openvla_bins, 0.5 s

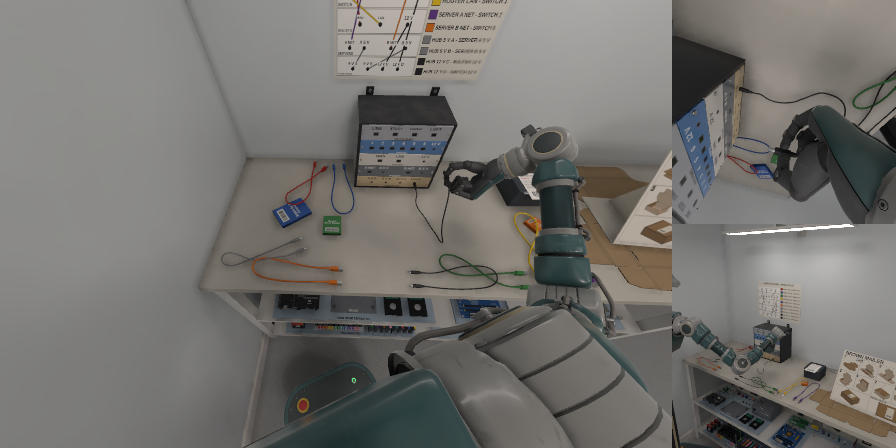R 289 -129 643, -90 -18 40, 19 66 72, 0, tips 17 35 106, 20 54 108, 7 45 63, -10 42 56, -22 42 51. Base. Camera 632, 0 -58 -82

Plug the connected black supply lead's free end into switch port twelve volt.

124 126 133 126 128 129 0 128 128 128 128 128 128 128 128 128 128 128 128 128 128 128 128 128 128
